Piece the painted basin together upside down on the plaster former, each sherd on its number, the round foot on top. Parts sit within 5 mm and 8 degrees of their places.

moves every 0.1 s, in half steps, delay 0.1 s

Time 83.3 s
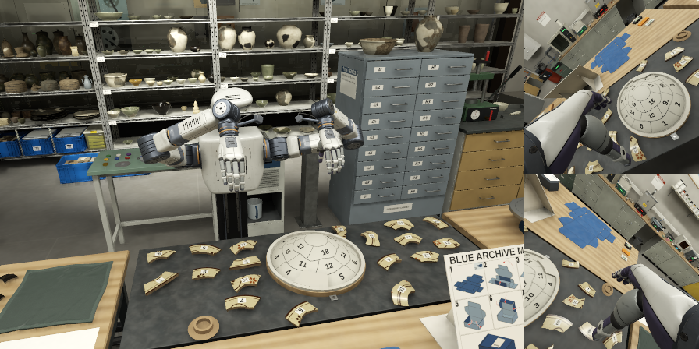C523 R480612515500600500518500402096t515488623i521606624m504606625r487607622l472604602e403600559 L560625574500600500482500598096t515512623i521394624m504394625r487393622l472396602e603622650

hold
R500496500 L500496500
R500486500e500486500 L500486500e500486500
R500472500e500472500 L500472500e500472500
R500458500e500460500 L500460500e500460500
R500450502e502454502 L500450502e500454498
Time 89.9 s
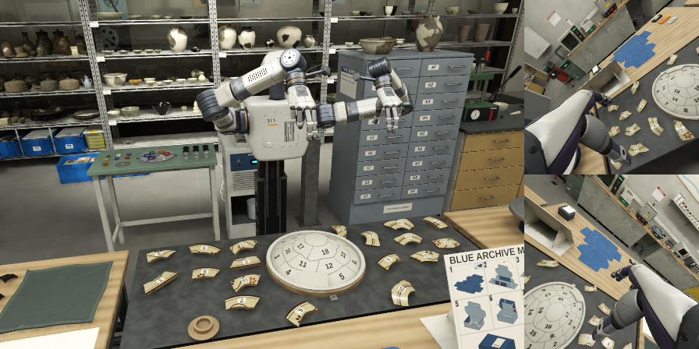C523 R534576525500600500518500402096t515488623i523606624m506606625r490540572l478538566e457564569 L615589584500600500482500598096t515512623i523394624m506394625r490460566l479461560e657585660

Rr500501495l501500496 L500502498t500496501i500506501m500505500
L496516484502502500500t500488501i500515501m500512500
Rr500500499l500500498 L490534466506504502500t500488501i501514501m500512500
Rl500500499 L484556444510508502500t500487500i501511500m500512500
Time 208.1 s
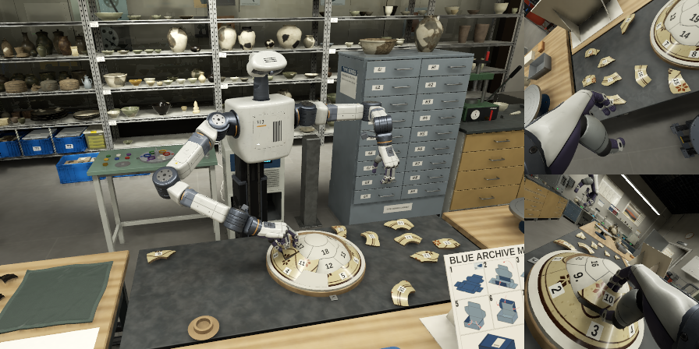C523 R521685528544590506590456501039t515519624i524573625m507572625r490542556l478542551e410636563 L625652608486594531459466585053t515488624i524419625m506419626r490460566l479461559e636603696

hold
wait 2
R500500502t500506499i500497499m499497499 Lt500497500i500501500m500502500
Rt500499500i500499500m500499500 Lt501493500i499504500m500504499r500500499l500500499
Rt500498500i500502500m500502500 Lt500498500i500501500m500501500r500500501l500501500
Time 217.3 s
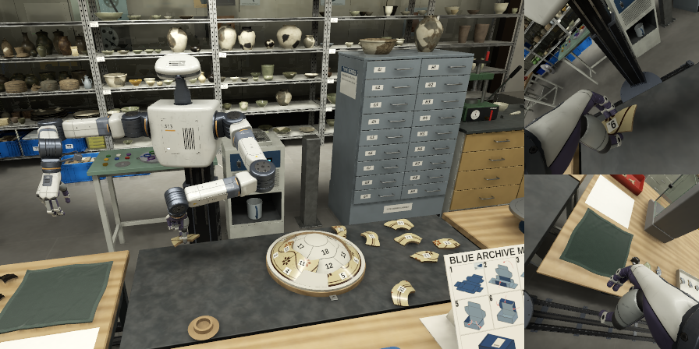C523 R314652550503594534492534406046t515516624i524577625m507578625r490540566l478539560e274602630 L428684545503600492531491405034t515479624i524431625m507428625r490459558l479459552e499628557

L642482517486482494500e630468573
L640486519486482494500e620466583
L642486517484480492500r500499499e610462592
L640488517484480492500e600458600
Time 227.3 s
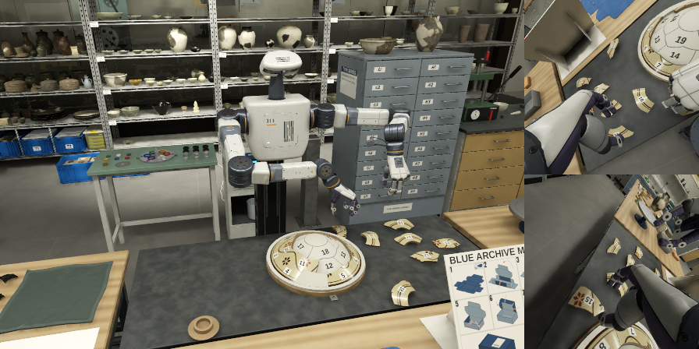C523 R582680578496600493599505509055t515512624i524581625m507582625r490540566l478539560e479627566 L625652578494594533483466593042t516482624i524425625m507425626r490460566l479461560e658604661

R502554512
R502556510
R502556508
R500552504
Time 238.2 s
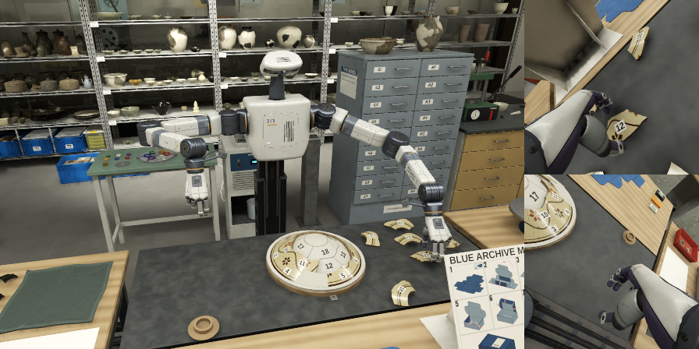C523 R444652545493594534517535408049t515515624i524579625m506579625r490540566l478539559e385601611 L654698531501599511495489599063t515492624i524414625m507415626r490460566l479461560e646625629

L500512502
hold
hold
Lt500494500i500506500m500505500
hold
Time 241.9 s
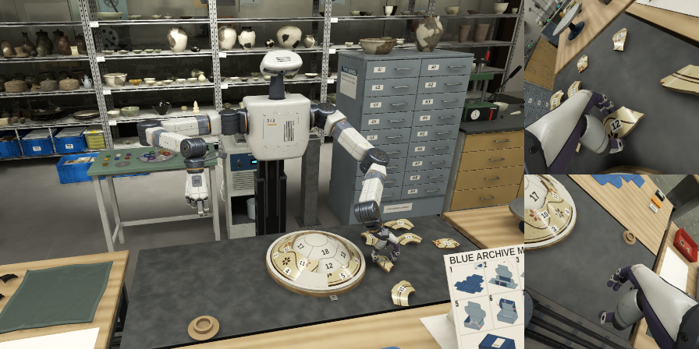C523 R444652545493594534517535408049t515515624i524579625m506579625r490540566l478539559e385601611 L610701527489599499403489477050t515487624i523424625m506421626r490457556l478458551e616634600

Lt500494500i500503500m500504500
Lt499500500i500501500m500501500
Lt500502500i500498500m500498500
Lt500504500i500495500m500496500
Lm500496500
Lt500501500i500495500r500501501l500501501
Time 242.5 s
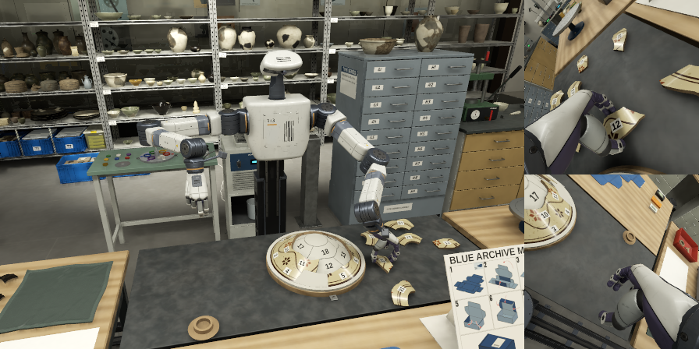C523 R444652545493594534517535408049t515515624i524579625m506579625r490540566l478539559e385601611 L610701527489599499403489478055t514490625i523421625m506419626r490457556l478458551e616634600

Lr500501502l500500503
Lt501499500r500502506l500501504
L500498500r500501504l501502506
L500494500t500499500m500500499r500503504
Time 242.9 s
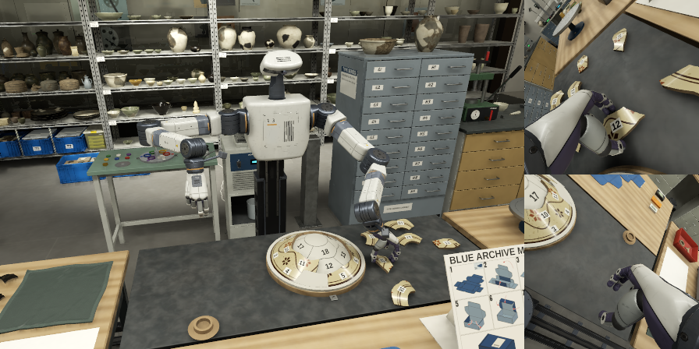C523 R444652545493594534517535408049t515515624i524579625m506579625r490540566l478539559e385601611 L610701527489599499403489478059t515491625i523417625m506416626r490459559l478458554e616634600

L500486498t500499500r500502503l500500502
L500482500r500501503l500500502
L500470500500504498500
L502456498500510498500l501501502
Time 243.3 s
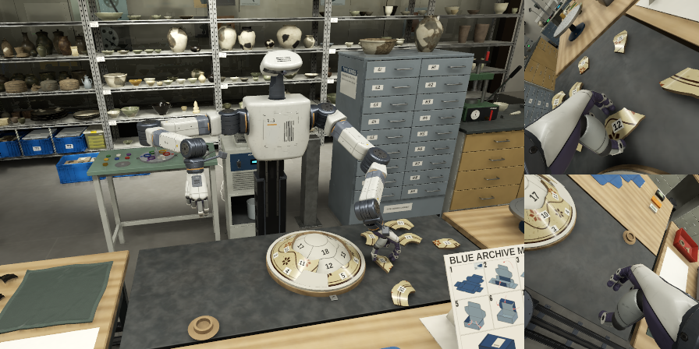C523 R444652545493594534517535408049t515515624i524579625m506579625r490540566l478539559e385601611 L610698527489599499403489478059t515490625i523417625m506416625r490461564l478460558e616633600

L504450486500530498500r500499501
L506456472500558496500r500499501e530466506
L506468462500582494500r500499501e536466512
L508478456498596494500e540472518
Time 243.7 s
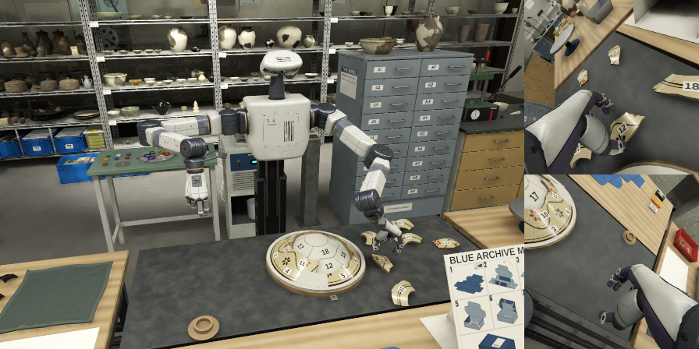C523 R444652545493594534517535408049t515515624i524579625m506579625r490540566l478539559e385601611 L611689524491600501400491499059t515490625i523417625m506416625r490460565l479461560e620628600

L508486456498602494500e544480530
L508490458496606494500e546482534
L508490462494604496500e546482538
L508486464492606498500
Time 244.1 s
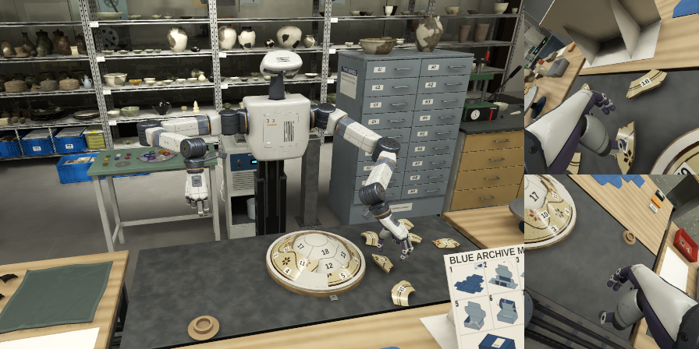C523 R444653545493594534517535408049t515515624i524579625m506579625r490540566l478539559e385601611 L612686516498600504423495563059t515490625i523417625m506416625r490460566l479461560e629623605

L506484474492600498500
L506482488492592500500e534482532
L504480500492584502500e530478528
L502482512492580502500
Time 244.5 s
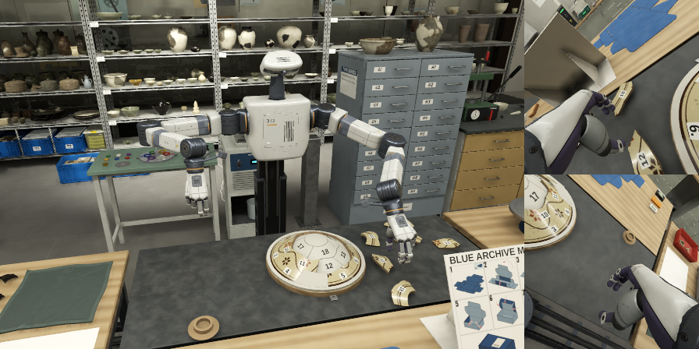C523 R444652545493594534517535408049t515515624i524579625m506579625r490540566l478539559e385601611 L614683510501600500483500599059t515490625i523417625m506416625r490460566l479461560e636620612

L498488524492576504500
L498494530494574504500
L498494532496576504500
L496496534496580504500
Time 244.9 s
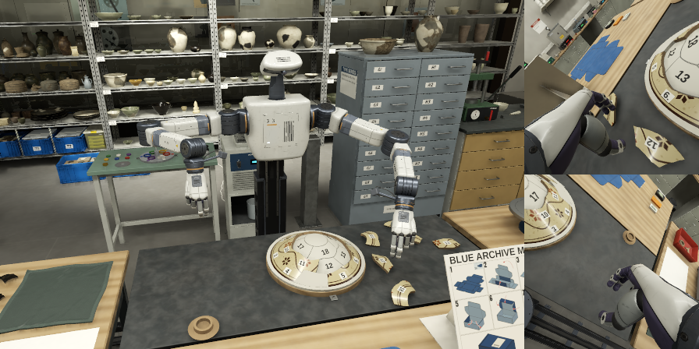C523 R444652545493594534517535408049t515515624i524579625m506579625r490540566l478539559e385601611 L614680514499600496537505593059t515490625i523417625m506416625r490460566l479461560e641619617

L494498536496580504500
L492500540496578504500
L492508536496566504500
L496518526498550504500
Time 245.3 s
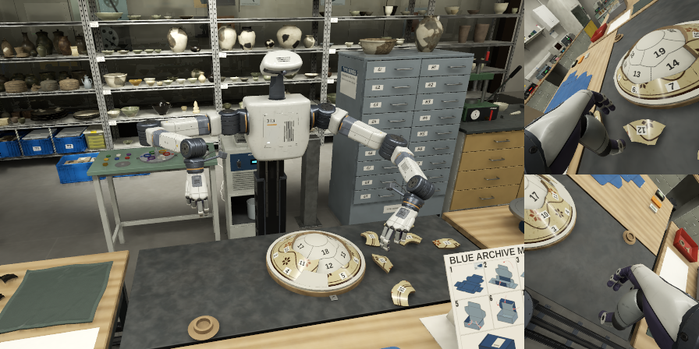C523 R444652545493594534517535408049t515515624i524579625m506579625r490540566l478539559e385601611 L612679522493600495580508559059t515490625i523417625m506416625r490460566l479461560e639624616

L498520514500530502500
L500512504
L500504500500504500500
hold
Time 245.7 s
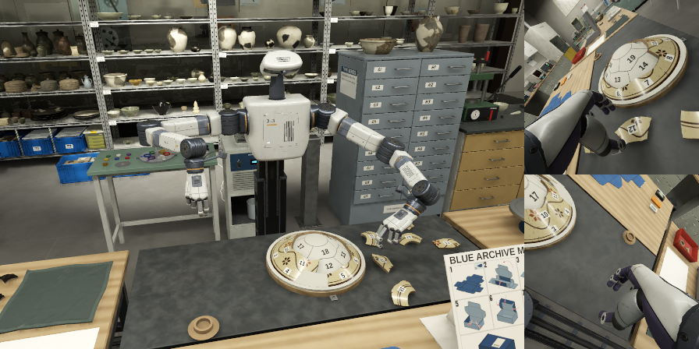C523 R444653545493594534517535408049t515515624i524579625m506579625r490540566l478539559e385601611 L612682525490599496592511538059t515490625i523417625m506416625r490460566l479461560e635626613

hold
L498520508t500503500i500497500m500497500
L494542516502500500500
L492558518
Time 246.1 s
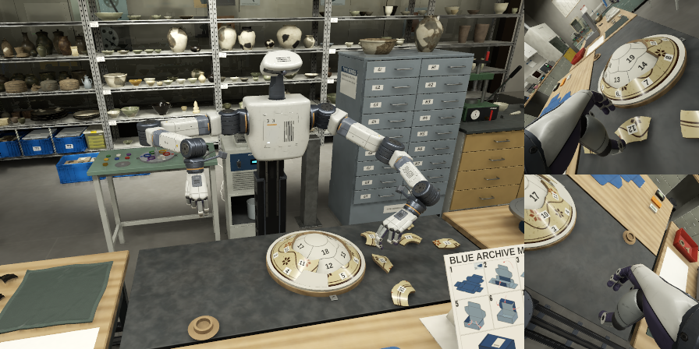C523 R444652545493594534517535408049t515515624i524579625m506579625r490540566l478539559e385601611 L611683526490599496592511538060t515491625i523416625m506416625r490460566l479461560e635627613

L492560512
L492558506
L494548500
L496534500
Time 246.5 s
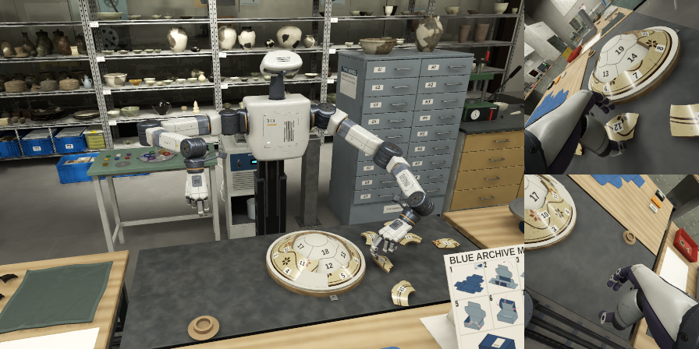C523 R444652545493594534517535408049t515515624i524579625m506579625r490540566l478539559e385601611 L610695528490599497592511538064t515493625i523414625m506414625r490460566l479461560e633633614

L498524500
L500512500
hold
L500500500
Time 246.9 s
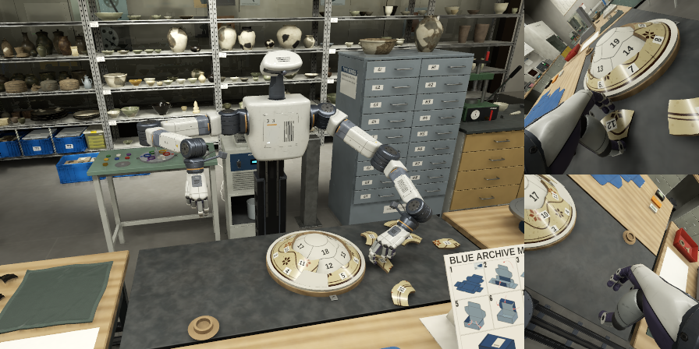C523 R444652545493594534517535408049t515515624i524579625m506579625r490540566l478539559e385601611 L609701528490599497592511538064t515493625i523414625m506414625r490460566l479461560e631635613

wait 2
Lt500496500i500505500m500505500
hold
Lt500496500i500505500m500505500
Lt500496500i500505500m500505500
Li500505500
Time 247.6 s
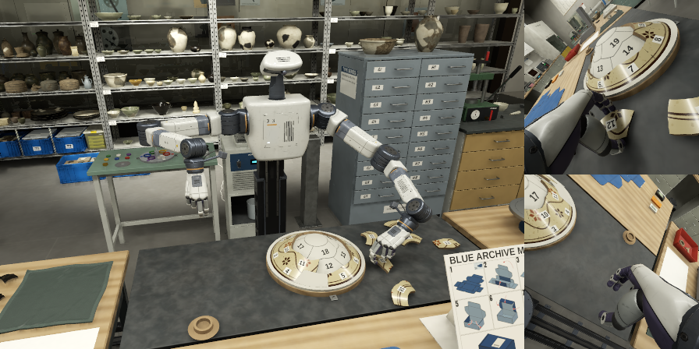C523 R444652545493594534517535408049t515515624i524579625m506579625r490540566l478539559e385601611 L609701528490599497592511538056t515490625i523419625m506418625r490460566l479461560e631635613

Lt500501500i500505500m500499500
Lt500496500i500501500m500501500l500500499
Lt500491499i500502499m500503499r500500498l500500498
Lt501486499i500504499m500506499r500500497l501500497
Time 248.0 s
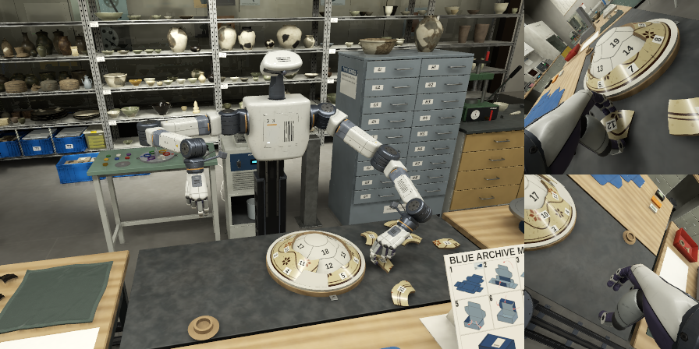C523 R444652545493594534517535408049t515515624i524579625m506579625r490540566l478539559e385601611 L609701528490599497592511538054t515490625i524421626m506420625r490460566l479461559e631635613

Lt501488499r500500497
L500486500t501488499i499507500m500507499r500500497l501500497
L500460500r500500497e518476504
L506440502502486496500r500500497l500500498
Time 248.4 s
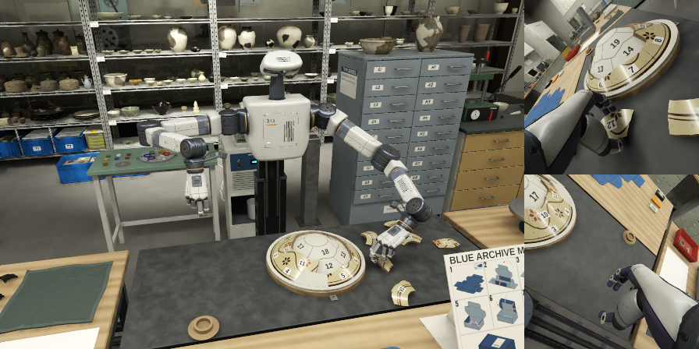C523 R444653545493594534517535408049t515515624i524579625m506579625r490540566l478539559e385601611 L609699528490599497592511538052t515488625i524421625m506420625r490460562l479461556e631635614

L516434508504462490500i500506499r500500497l500500498
L524442516508440484500
L530456520510426484500r500499498l500499498
L530470520512420484500
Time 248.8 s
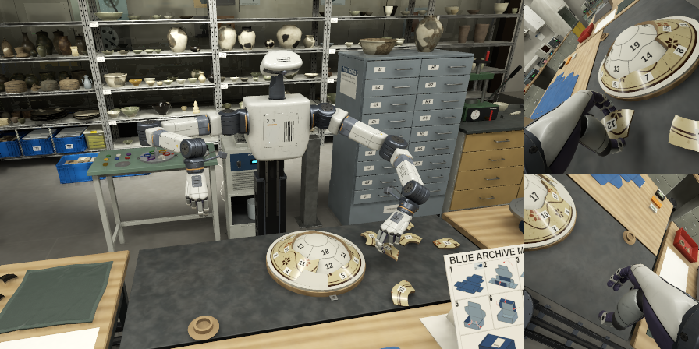C523 R444652545493594534517535408049t515515624i524579625m506579625r490540566l478539559e385601611 L613687530499600499577501564052t515488625i524422625m506421625r491460559l479461553e641627622

L532478518514418486500
L532482516516416488500r499499499l500499499
L536488516520414490500
L540488516522408492500e500474488
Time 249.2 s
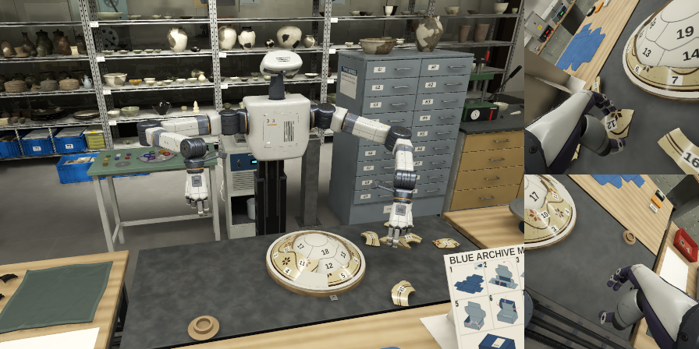C523 R444652545493594534517535408049t515515624i524579625m506579625r490540566l478539559e385601611 L620683535506599511529487595052t515488625i524422625m506421625r490459557l478459552e648619629

L542488516524404496500r500499499l500499499
L544488518526404500500
L548490520526404504500
L548490522524406508500
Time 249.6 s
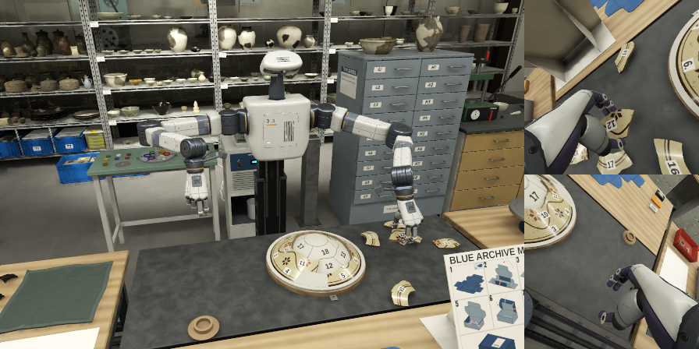C523 R444652545493594534517535408049t515515624i524579625m506579625r490540566l478539559e385601611 L629680539494595529465471589052t515488625i524422625m506421625r490458556l478458551e648615626

L548488524520416510500
L546490524516428512500
L540494522512446510500e502490502
L530500518508462508500
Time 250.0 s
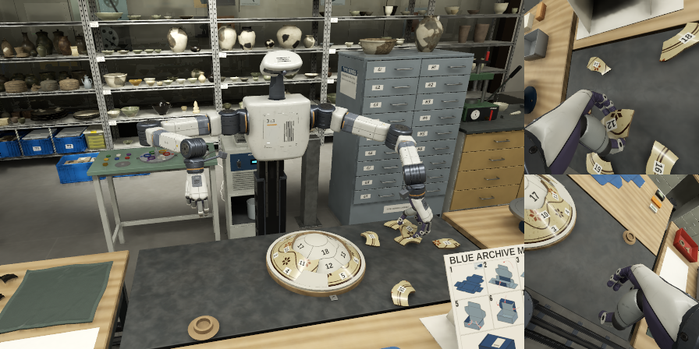C523 R444652545493594534517535408049t515515624i524579625m506579625r490540566l478539559e385601611 L638678544470590531426457552052t515488625i524422625m506421625r490458556l478458551e646615624

L518500510504478504500
hold
hold
hold
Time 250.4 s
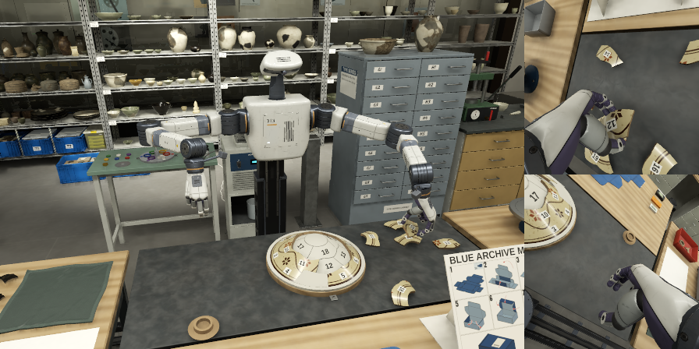C523 R444652545493594534517535408049t515515624i524579625m506579625r490540566l478539559e385601611 L641678546463588529421454541052t515488625i524422625m506421625r490458556l478458551e647614625

B500499497
B500499488
B500499474
B500499459
